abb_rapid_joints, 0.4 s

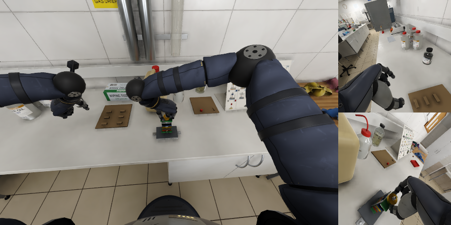R joints 107 -1 -109 90 -88 105 -26, 484 -2 149, 0 0 -100, 35 -94 0, 13, tips 11 27 124, 15 65 125, 6 45 63, -10 43 56, -22 42 51. L joints 130 59 -133 119 -112 99 -19, 496 400 202, 39 7 -92, 17 -98 0, 39, tips 15 -9 124, 15 -84 125, 7 -44 74, -10 -40 66, -21 -39 60. Torso joints 680. Base. Camera 129 -2 561, 68 -2 -73, -3 -100 0
T_ROB_R: MoveAbsJ [106.5,-0.9,-109.4,89.6,-88.0,105.0,-25.5], vmax, fine, tool0;
T_ROB_R: g_MoveTo 13.3;
T_ROB_R: Set_thumb [10.7,26.6,123.7];
T_ROB_R: Set_index [15.2,65.1,124.6];
T_ROB_R: Set_middle [6.3,44.6,62.7];
T_ROB_R: Set_ring [-10.3,43.0,55.8];
T_ROB_R: Set_little [-21.9,41.5,51.1];
T_ROB_L: MoveAbsJ [129.5,58.6,-133.4,118.6,-111.6,98.8,-19.3], vmax, fine, tool0;
T_ROB_L: g_MoveTo 39.5;
T_ROB_L: Set_thumb [15.2,-9.3,124.5];
T_ROB_L: Set_index [14.7,-83.8,125.3];
T_ROB_L: Set_middle [6.6,-43.7,74.2];
T_ROB_L: Set_ring [-9.7,-40.3,65.8];
T_ROB_L: Set_little [-21.0,-38.8,59.8];
Set_torso [679.8];
Set_base [0.0,0.0,0.0];

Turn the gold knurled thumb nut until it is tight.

T_ROB_R: MoveAbsJ [106.5,-0.8,-109.4,89.7,-88.1,105.0,-25.5], vmax, fine, tool0;
T_ROB_R: g_MoveTo 0.0;
T_ROB_R: Set_thumb [21.2,49.8,116.7];
T_ROB_R: Set_index [18.2,46.1,117.8];
T_ROB_R: Set_ring [-10.7,43.5,55.4];
T_ROB_R: Set_little [-21.5,41.5,51.1];
T_ROB_L: MoveAbsJ [129.5,58.6,-133.4,118.5,-111.6,98.7,-19.4], vmax, fine, tool0;
T_ROB_L: g_MoveTo 38.9;
T_ROB_L: Set_thumb [14.4,-9.8,124.5];
T_ROB_L: Set_index [14.7,-83.8,125.9];
T_ROB_L: Set_middle [6.6,-43.7,73.7];
T_ROB_L: Set_ring [-9.8,-40.2,66.3];
T_ROB_L: Set_little [-20.9,-39.2,59.7];
Set_base [0.1,0.0,0.0];
